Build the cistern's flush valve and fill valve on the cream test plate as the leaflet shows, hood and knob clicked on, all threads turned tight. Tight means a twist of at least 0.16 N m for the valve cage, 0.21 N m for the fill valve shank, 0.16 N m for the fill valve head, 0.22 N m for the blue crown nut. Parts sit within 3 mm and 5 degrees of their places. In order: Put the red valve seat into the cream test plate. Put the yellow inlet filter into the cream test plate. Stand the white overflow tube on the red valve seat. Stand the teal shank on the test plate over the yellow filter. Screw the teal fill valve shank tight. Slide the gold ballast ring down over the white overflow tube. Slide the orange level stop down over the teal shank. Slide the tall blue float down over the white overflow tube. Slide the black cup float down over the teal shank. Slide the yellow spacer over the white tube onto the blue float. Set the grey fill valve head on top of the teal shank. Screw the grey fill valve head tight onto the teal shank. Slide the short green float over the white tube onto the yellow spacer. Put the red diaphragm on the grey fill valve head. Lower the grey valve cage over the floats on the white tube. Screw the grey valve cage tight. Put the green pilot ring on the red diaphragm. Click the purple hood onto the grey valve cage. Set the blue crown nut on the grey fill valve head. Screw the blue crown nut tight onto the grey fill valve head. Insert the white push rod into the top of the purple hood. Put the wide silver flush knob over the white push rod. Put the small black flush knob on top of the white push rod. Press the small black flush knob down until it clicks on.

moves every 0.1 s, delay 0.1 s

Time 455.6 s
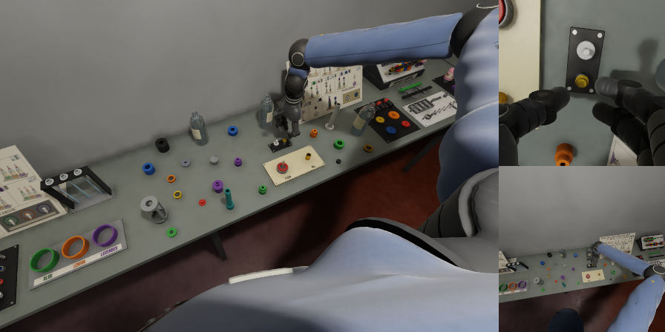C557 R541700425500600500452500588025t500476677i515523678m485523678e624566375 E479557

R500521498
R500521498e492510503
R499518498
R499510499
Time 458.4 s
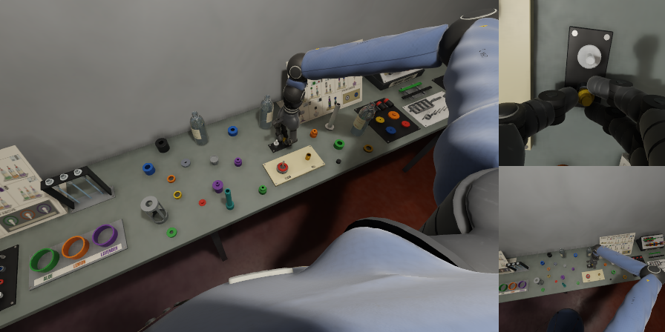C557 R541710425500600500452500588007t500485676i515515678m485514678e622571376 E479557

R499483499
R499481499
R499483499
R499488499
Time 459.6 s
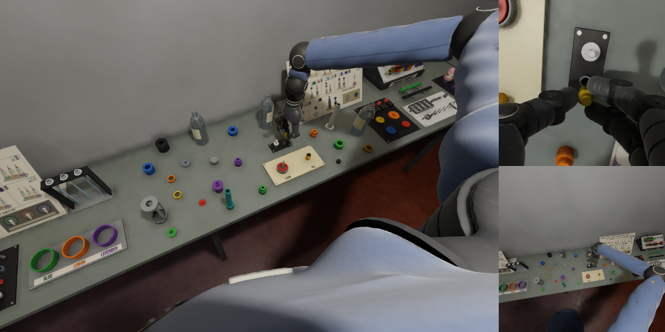C557 R542701424500600500449500586007t500485676i515515678m485514678e625567374 E479557

R513496487501485501500
R515497485500483501500
R516496484500482501500
R516496484500481501500
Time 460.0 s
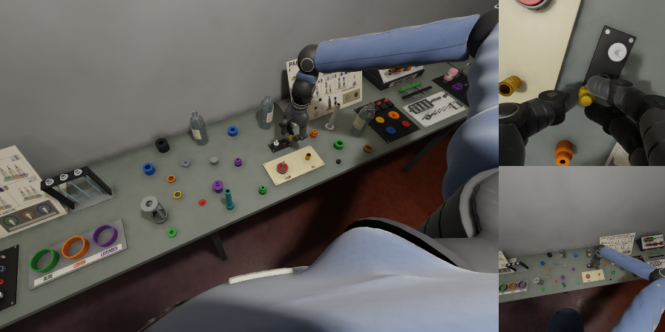C557 R548700419499600500432499573007t500485676i515515678m485514678e632564371 E479557

R516496485500482501500
R515496485500482502500t500504499i500495498
R515496484500482502500
R516497484500482501500e515494488
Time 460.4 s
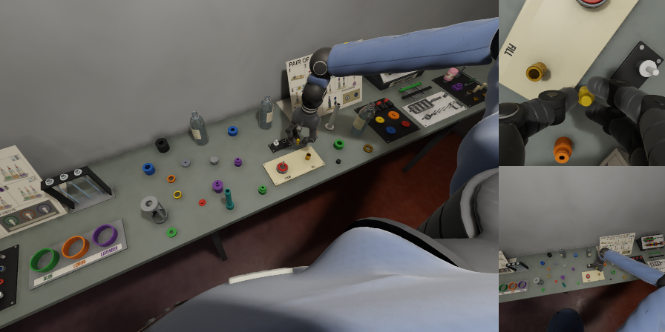C557 R555699413497600500414497551007t500485677i515515678m485514678e640562365 E479557

R516499484499482501500
R514501485499482501500
R514504486500484501500
R512505488500487501500
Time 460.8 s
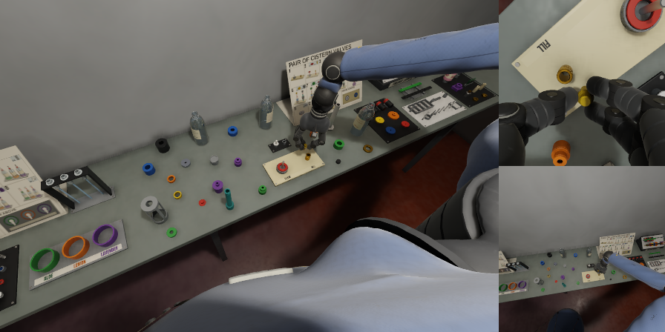C557 R562700406495600498403496525007t500484677i515514678m485514678e647560359 E479557

R508504491500491500500
R504502495500494500500
R501500497
R500499498
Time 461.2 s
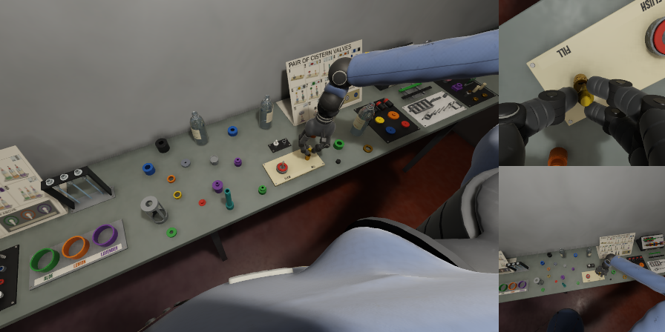C557 R566702403495600498401495510007t500484677i515514678m485514678e650561357 E479557

hold
hold
R499498499501499497500
R499498499501499495500
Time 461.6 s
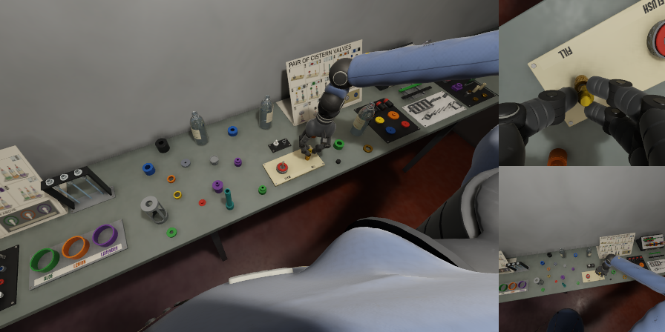C557 R566702403495600497401495510007t500484677i515514678m485514678e650561356 E479557

hold
hold
hold
R500498497501500499500
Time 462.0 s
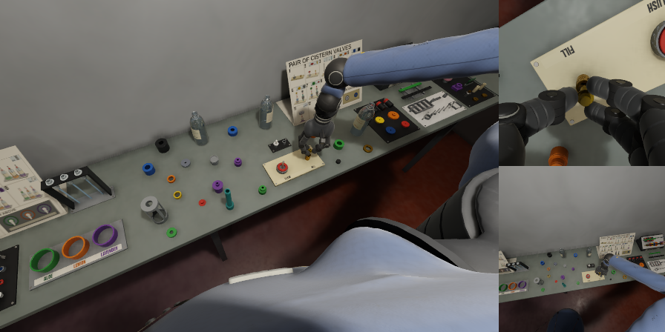C557 R566702403499600498400499509007t500484677i515514678m485514678e648561358 E479557

R500498497502500498500
hold
hold
hold
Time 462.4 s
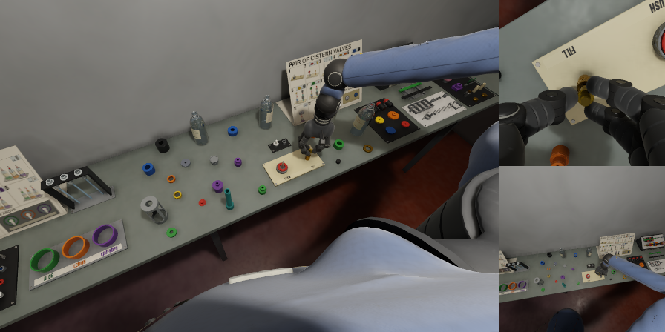C557 R566702403501600500400501509007t500484677i515514678m485514678e648561359 E479557

R500499498
R500500498500501500500
R499502499
R499504499
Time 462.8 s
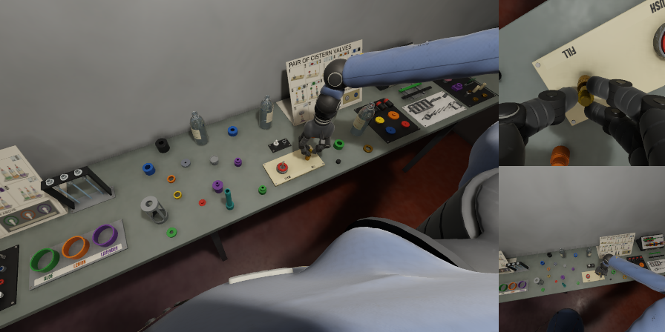C557 R566702402501600500400501510007t500484677i515514678m485514678e648561358 E479557

R499503499
R499502499i500497499
hold
hold
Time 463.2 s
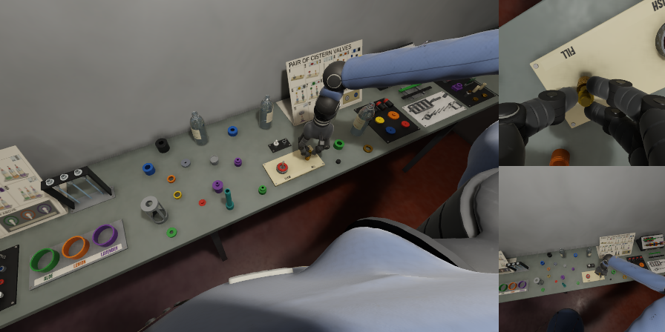C557 R566704403501600500400501510007t500484677i515514678m485514678e647562359 E479557

hold
Rt500502499i500498499m500499499
Rt500499500i500499500m500499500
Rt500498500i500502500m500502500
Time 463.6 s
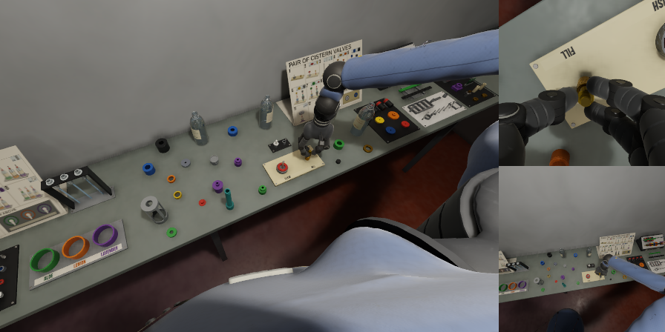C557 R566704403501600500400501510007t500484677i515514678m485514678e647562359 E479557

Rt500497500i500503500m500503500
Rt500497500i500504500m500505500
Rt500493500i500508500m500509500
Ri500506500m500507500
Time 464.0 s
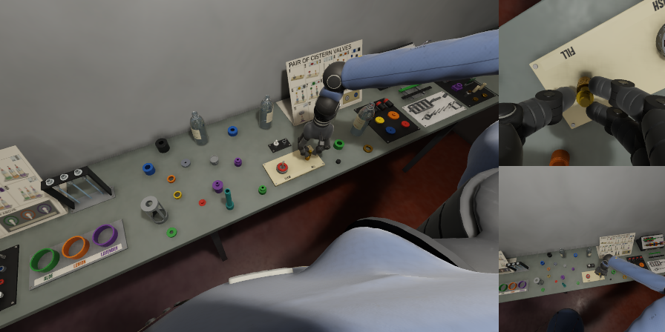C557 R566705403501600500400501510013t500481677i515517678m485517678e647562359 E479557

Rm500504500
hold
hold
hold
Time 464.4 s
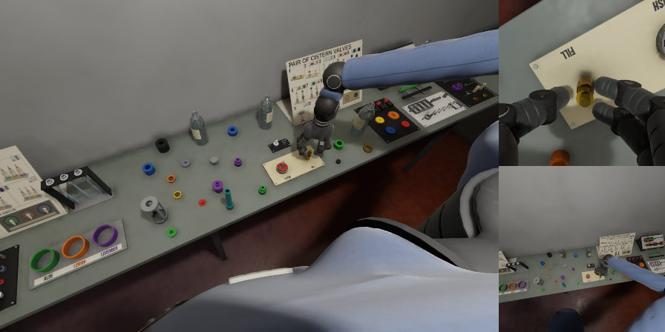C557 R566705403501600500400501510025t500475677i515523678m485523678e647562359 E479557

hold
R499493499t500501499
R499487499
R497482499e501492500
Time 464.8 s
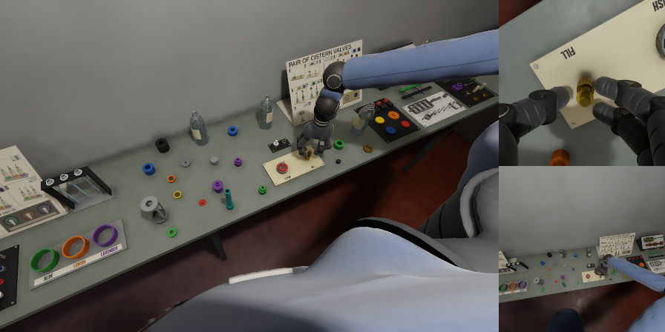C557 R566704402501600500400501510025t500475677i515523678m485523678e647562359 E479557

R495481499
R488486500
R483494501
R485502501
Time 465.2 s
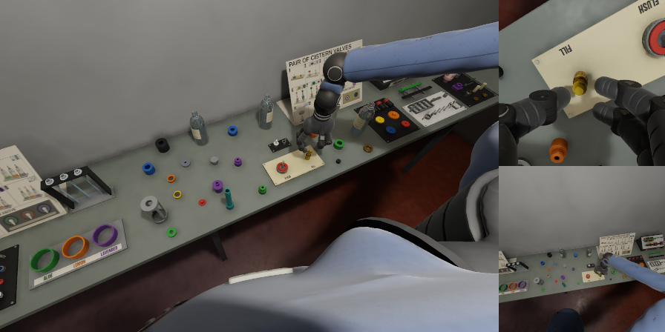C557 R563697403500600500400500510024t500476676i515523678m485523678e647558359 E479557

R491506500
R496508499
R499509498
R499511498t500499501
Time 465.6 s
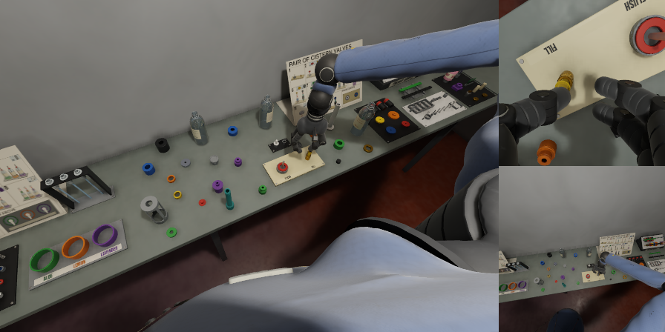C557 R559699403501600500400501510024t500477676i515523678m485523678e643560362 E479557

R499513498
R500514499
R500515498
R499514498t500498502
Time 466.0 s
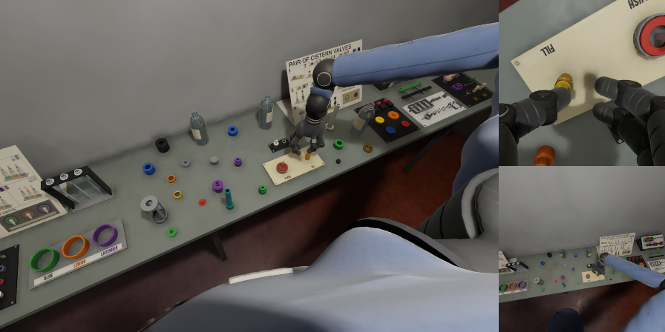C557 R559703404502600500400502510023t500477675i515523678m485523678e642562364 E479557

R499515498t500497503
R499516498500500503500
Rt500496504
hold
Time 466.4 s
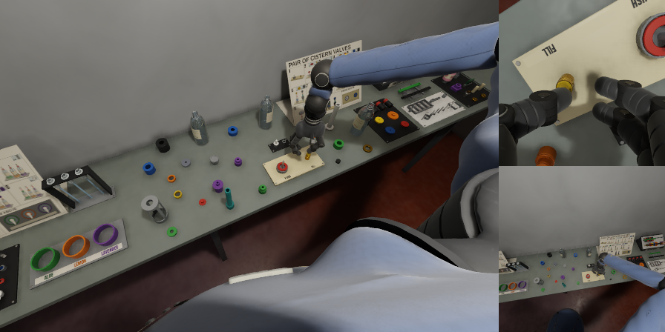C557 R560704405503600500401503510022t500478674i515523678m485523678e641563366 E479557

Rt500495505
R499515498t500492505i500502500m500502500
R499512498t500491505e505504495
R499509498t500490505e507501494
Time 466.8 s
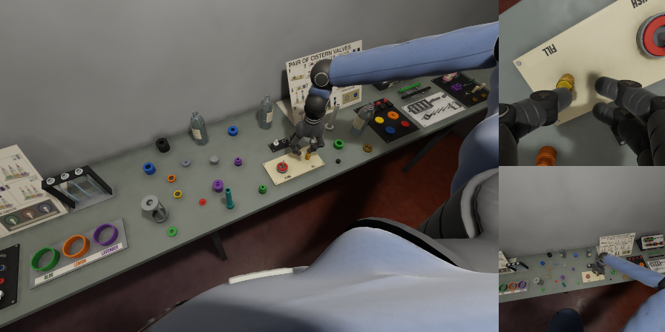C557 R560704405504600500401504510023t500478675i515523678m485523678e641563366 E479557

R499501498t500489505
R501493499
R504483501t500490503
R506474505t500500499
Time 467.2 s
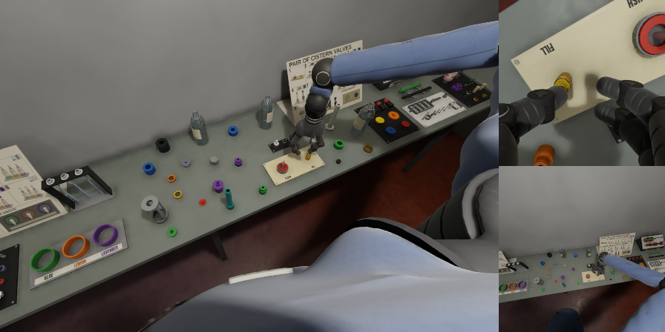C557 R560702404502600499401502510033t500470680i515525678m485525678e642561364 E479557

R513471514t500505497
R521472524t500506497
R529475535e508488494
R534477543e504488497
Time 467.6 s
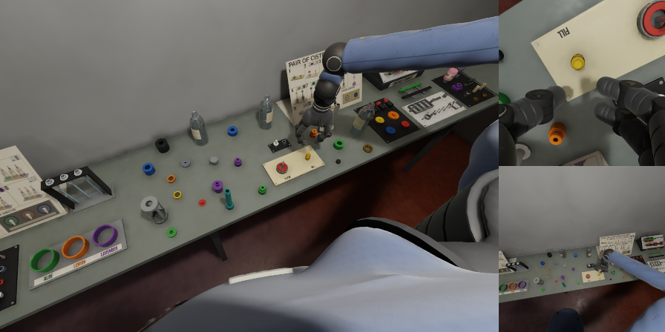C557 R565692411500600500400500510031t500472678i515525678m485525678e647557359 E479557

R537477546e503490497
R538477545e500492501
R538478543e497494504
R536477543e494495506
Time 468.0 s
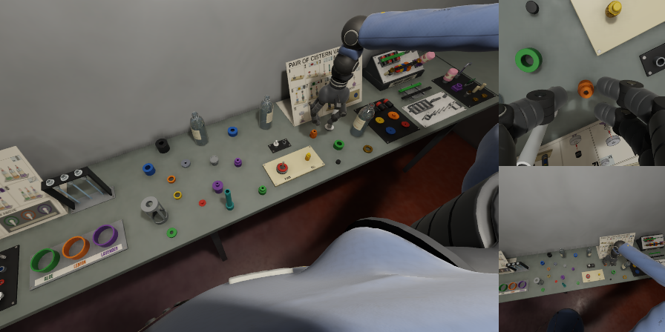C557 R581682430499600499400499510029t500473677i515525678m485525678e649552358 E479557

R533477540e492494509
R529482533501500498500e491497510
R520486524e491497509
R511491514
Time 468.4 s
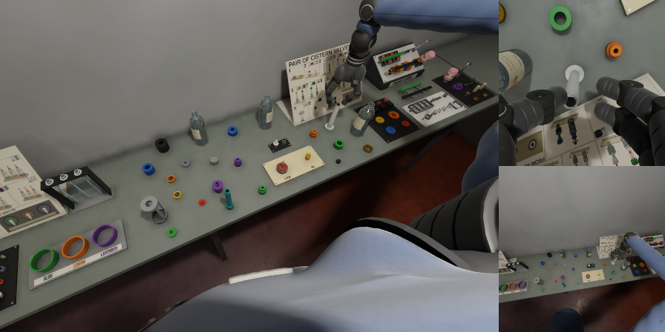C557 R596673448499600499400499510029t500473677i515525678m485525678e647549360 E479557

R504495505
R500498500
hold
hold
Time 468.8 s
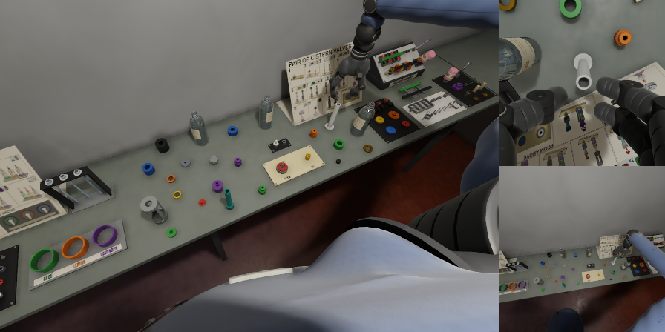C557 R599671452500600500400500510029t500473677i515525678m485525678e645548361 E479557

R500503498
R500508498
R500515497
R500521497501501500500
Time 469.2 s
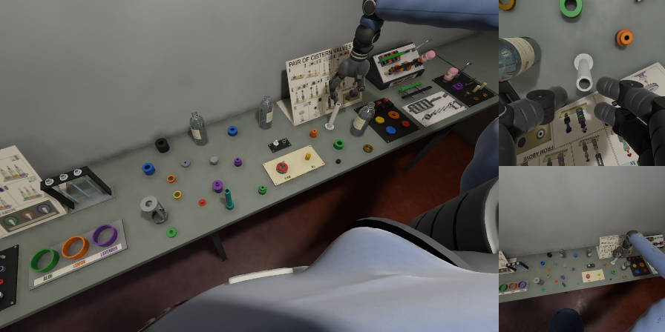C557 R600673452501600500400501510029t500473677i515525678m485525678e645549361 E479557

R499524498
R499525498
R499521498
R499516498
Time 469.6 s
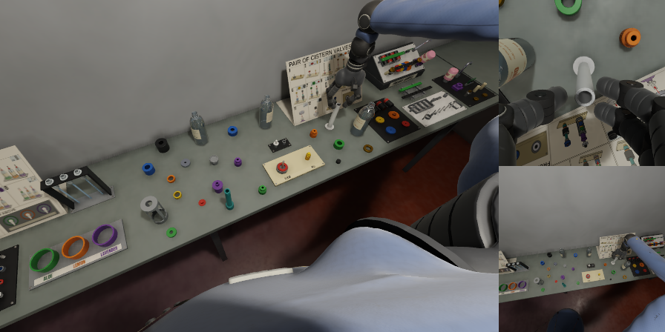C557 R600684452501600500401501511029t500473677i515525678m485525678e644553362 E479557

R499509499
R499504498
hold
hold
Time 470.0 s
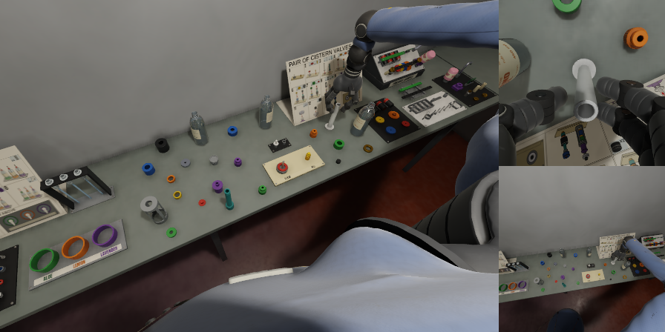C557 R600690452501600500401500511029t500473677i515525678m485525678e643556363 E479557

R500498499
hold
Rt500505500i500496500m500496500
Rt500506500i500495500m500495500
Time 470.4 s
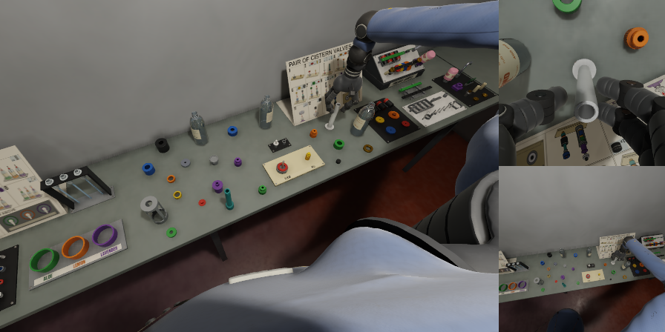C557 R600690452500600501401500511029t500473677i515525678m485525678e643556363 E479557

Rt500506500i500495500m500495500
Rt500506500i500495500m500495500
Rt500506500i500495500m500495500
Rt500506500i500495500m500495500
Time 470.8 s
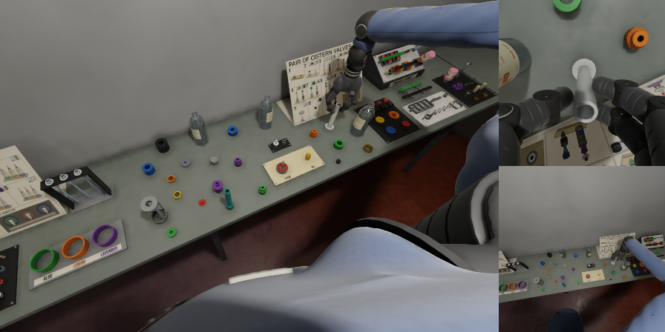C557 R600690452500600501401500511017t500480677i515519678m485519678e643556363 E479557

Rt500500499i500500499m500495500
Ri500500499m500498500
Rt500505498i500496499m500498499
Rt500507498m500499499
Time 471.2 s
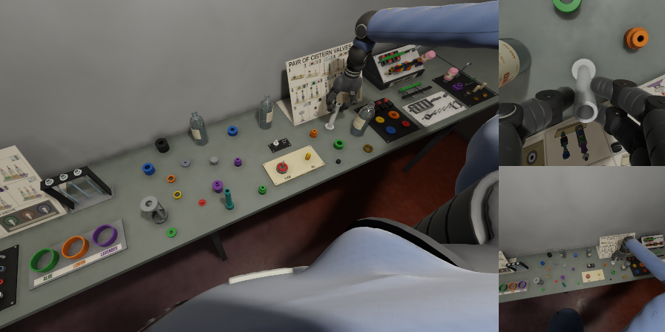C557 R600690452500600501401500511013t500481677i515518678m485515679e643556363 E479557

Rt500506499
Rt500505499i500496499m500498499
hold
R499495498m500497499
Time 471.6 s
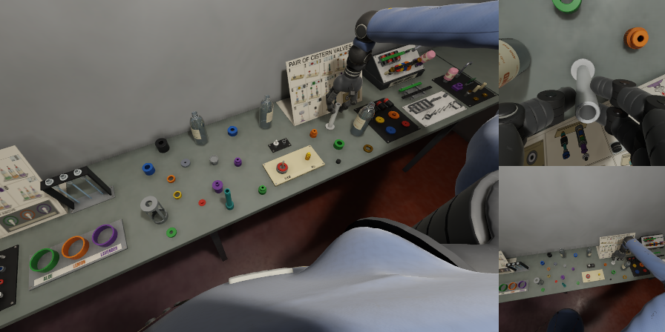C557 R600690452500600501401500511011t500483677i515518679m485516678e643556363 E479557

R499489498e498496502
R499480499e499493502
R499474499e501493499
R500476498e501494500
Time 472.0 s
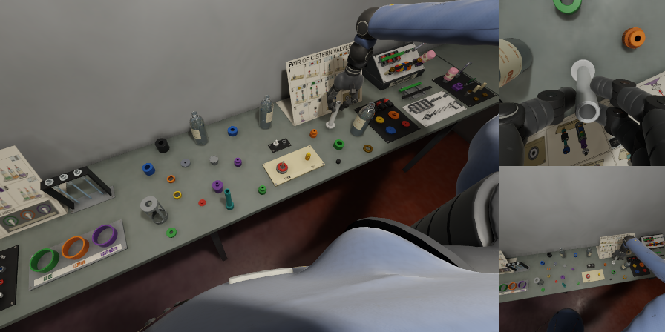C557 R599686452500600501401500511011t500484677i515518679m485516678e644553362 E479557

R500482498
R500491498
R499495500
R499498499
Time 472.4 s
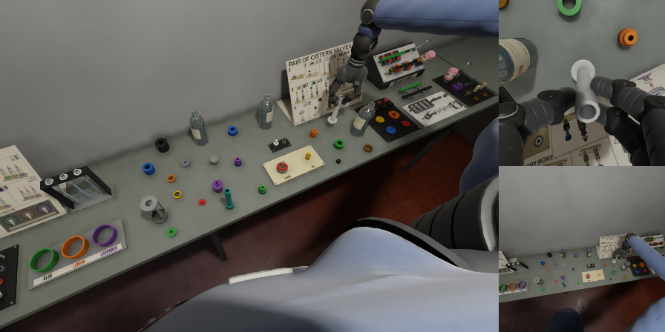C557 R600678452500600501401500511011t500484677i515518679m485516678e645550361 E479557

hold
R499498497
R496497494500499500500
R491496490500498500500
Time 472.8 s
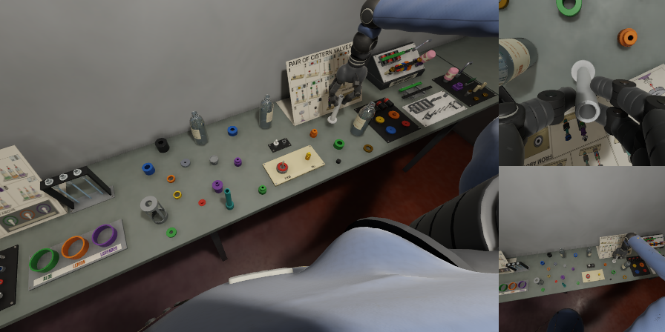C557 R599678452500600501401500511011t500484677i515518679m485516678e645550361 E479557

R483495483500497500500
R475494475500496501500
R468492468500495501500
R465492464499495500500
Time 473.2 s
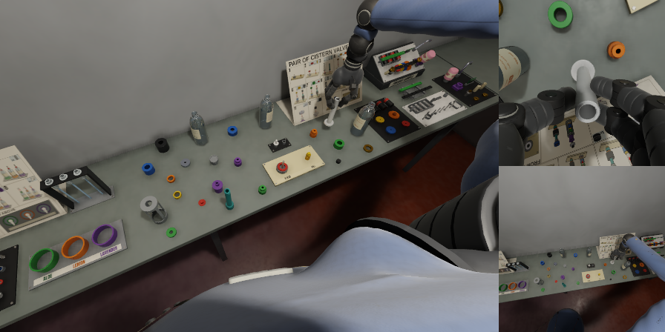C557 R593677445500600501400500506011t500484677i515518679m485516678e647550359 E479557

R463491463499494500500i500494498e500497500
R462491462499494501500t500505498m500496499e500495500
R463491462499494501500m500497499e499498500
R462492462499494501500e498501503
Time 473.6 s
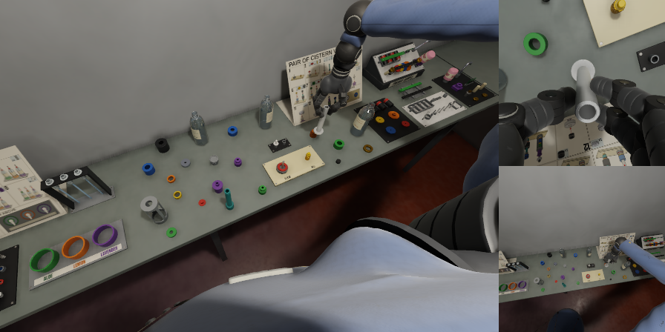C557 R577674430500600501400500498011t500484677i515518679m485516678e649549358 E479557

R462491462499494501500m500496498e496499504
R462491462499494501500i500494498e493498505
R463491463499494500500
R463492462499494500500m500497499
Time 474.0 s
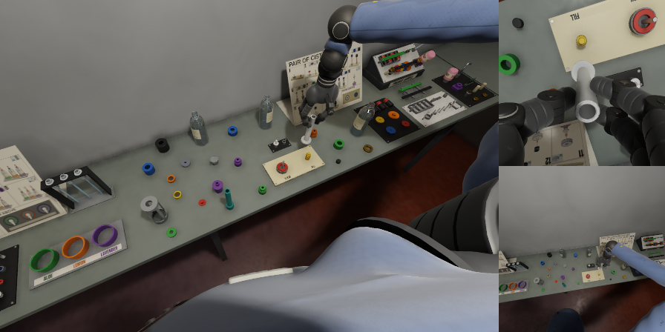C557 R561671413499600500401499489010t500484677i515518679m485515678e647548359 E479557

R463493463499494501500m500498499
R464495464498494501500
R469499469499495501500
R475501475499496501500m500497499
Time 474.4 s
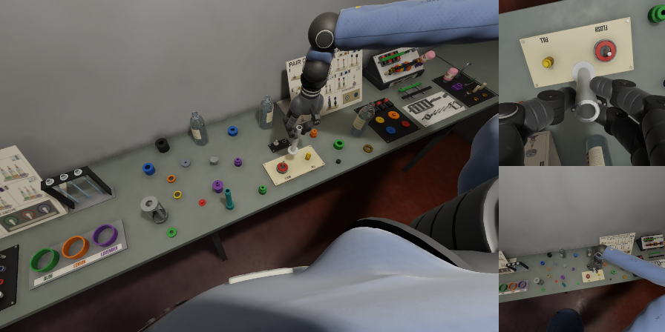C557 R545669397499600499402499479010t500484677i515518679m485515678e642549364 E479557

R482503481499497500500e490500508
R489503488e493498506
R495502494
hold
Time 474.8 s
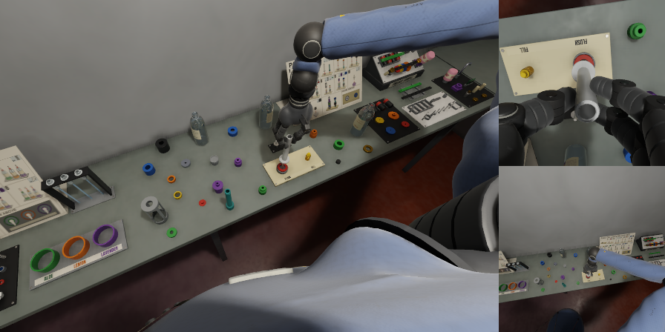C557 R537670390499600499403499475010t500484677i515518679m485515678e637549368 E479557

hold
hold
R499499498
R498501498499499500500
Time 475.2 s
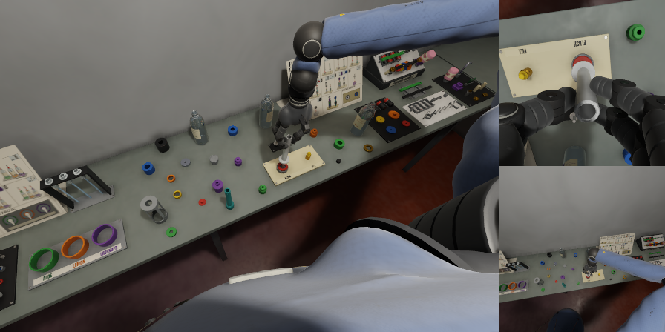C557 R537670389499600499403498475010t500484677i515518679m485515678e637548368 E479557

R499506498
R499511499
R499518499
R499524498
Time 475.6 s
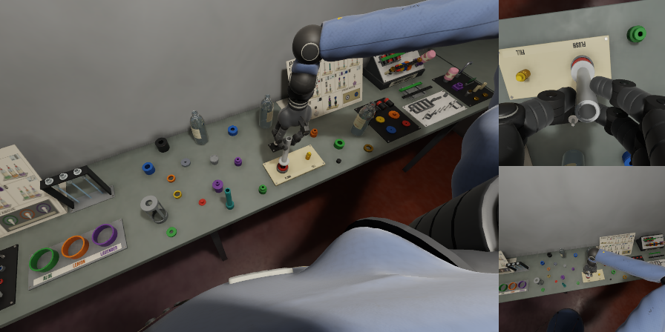C557 R537673389499600498403498474010t500484677i515518679m485515678e636550369 E479557

R500519498
R500510498
hold
Rt500504499m500498500
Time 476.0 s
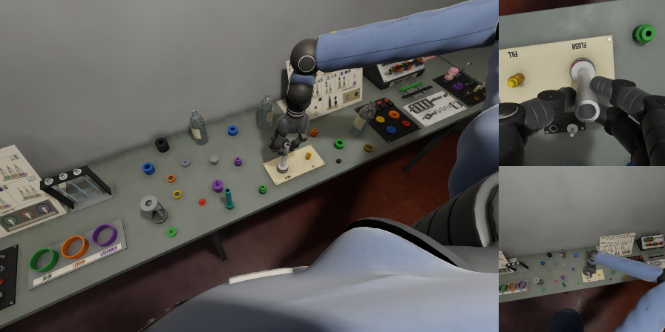C557 R537681389499600497403498474010t500484677i515518678m485515678e634554370 E479557

R500499499i500495498
hold
Rt500503499i500496499
Rt500501500i500499500m500499500
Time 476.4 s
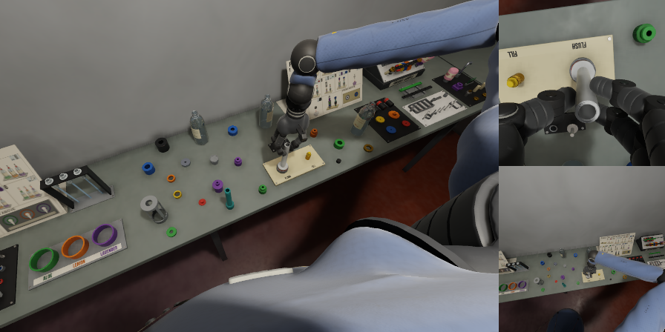C557 R537681389499600498403498474011t500484677i515518678m485516678e635554370 E479557

Rt500499500i500501500m500501500
Rt500498500i500502500m500502500
Rt500496500i500503500m500504500
Rt500495500i500504500m500505500
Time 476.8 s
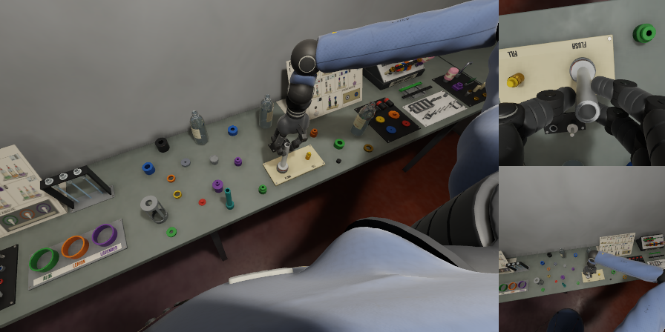C557 R537681389499600498403498474013t500482677i515519679m485516678e635554370 E479557

Rt500492500i500507500m500508500
Ri500505500
Ri500502499m500504500
Rt500499499m500501500
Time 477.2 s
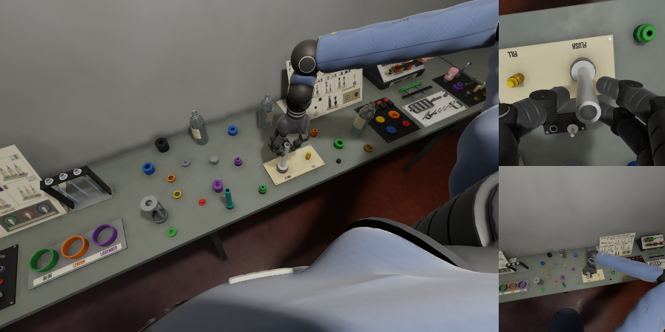C557 R537682389499600498403498474028t500474677i515525679m485524678e635554370 E479557

hold
hold
hold
R499493498
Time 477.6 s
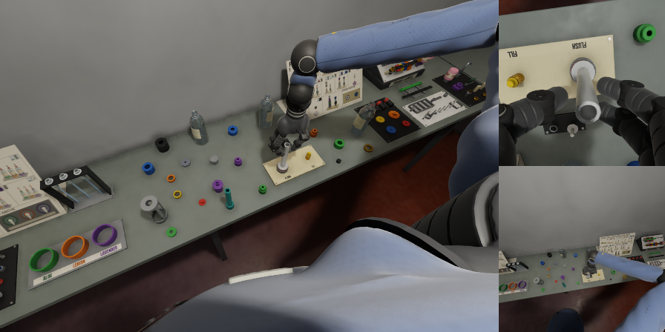C557 R537682389499600498403498474029t500474676i515525678m485525678e635554370 E479557

R499486498
R498475498e503487498
R496467496
R489464491
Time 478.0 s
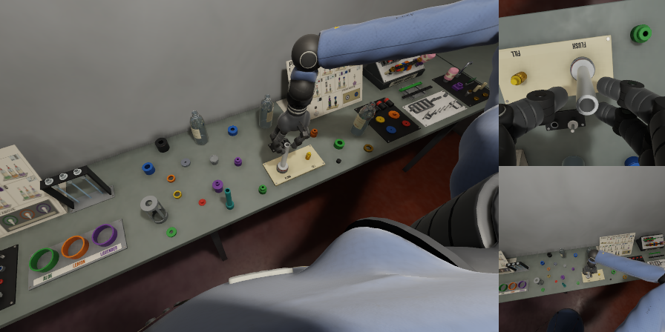C557 R537676389499600498403498474029t500473676i515525678m485525678e635551369 E479557

R480467484e490480507
R470477477500500499500e476478516
R461490470e465486522
R455501465500500499500
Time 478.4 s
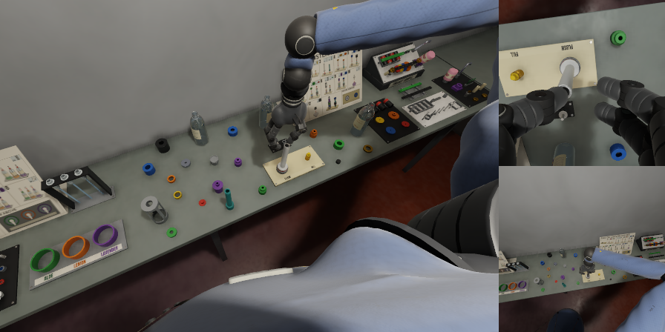C557 R529664383499600499403498474029t500473676i515525678m485525678e630543373 E479557

R453507463
R453511462500500500500e450510525
R453510461e445511523
R453510462501500500500e441512522
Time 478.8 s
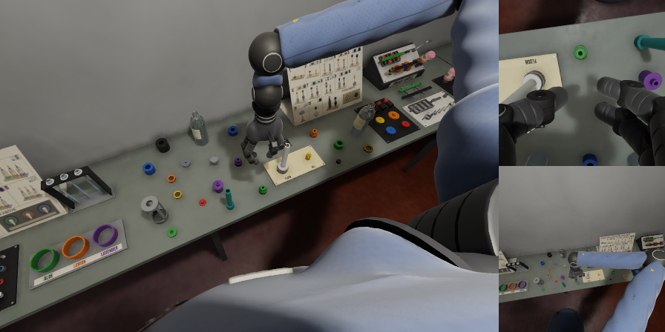C557 R509667367500600499403500475029t500473676i515525678m485525678e608544385 E479557

R453511462e439512519
R458510467
R467510473
R478506482
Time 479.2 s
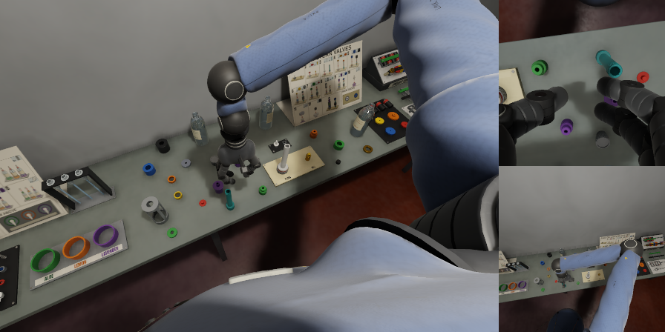C557 R490673352500600500403501475029t500473676i515525678m485525678e580550394 E479557

R487505489e476487503
R494502494
R498498497
R500498498500500500500
